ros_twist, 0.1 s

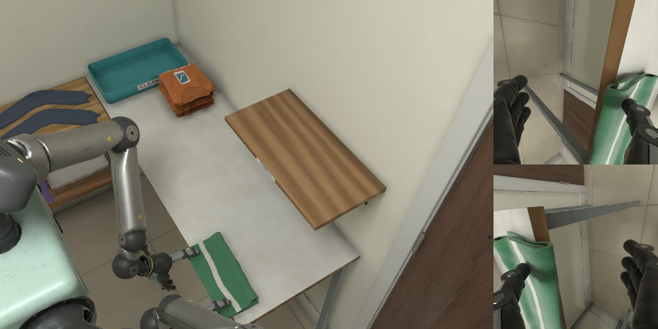R 385 -84 744, 65 -1 -76, -76 1 -65, 118, tips 0 -69 145, 23 67 147, 0 67 147, -23 68 147. L 389 107 743, 65 0 -76, 76 0 65, 120, tips 0 70 145, 23 -68 147, 0 -68 147, -23 -68 147. Base. Camera 179 -581 2130, 34 52 -78, 84 -54 1

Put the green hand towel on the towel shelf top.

right_twist: {linear: {x: 0.011, y: 0.003, z: 0.012}, angular: {x: 0.00, y: 0.00, z: 0.00}}
right_gripper: {position: 0.112}
right_thumb: {thumb_x: 0.000, thumb_y: 0.000, thumb_z: 0.000}
right_index: {index_x: 0.000, index_y: -0.014, index_z: 0.001}
right_middle: {middle_x: 0.000, middle_y: -0.014, middle_z: 0.001}
right_ring: {ring_x: 0.000, ring_y: -0.010, ring_z: 0.001}
left_twist: {linear: {x: 0.009, y: -0.006, z: 0.002}, angular: {x: 0.00, y: 0.00, z: 0.00}}
left_gripper: {position: 0.114}
left_thumb: {thumb_x: 0.000, thumb_y: -0.012, thumb_z: 0.006}
left_index: {index_x: 0.000, index_y: 0.000, index_z: 0.000}
left_middle: {middle_x: 0.000, middle_y: 0.019, middle_z: 0.008}
left_ring: {ring_x: 0.000, ring_y: 0.019, ring_z: 0.008}
cmd_vel: {linear: {x: 0.000, y: 0.000}, angular: {z: 0.00}}
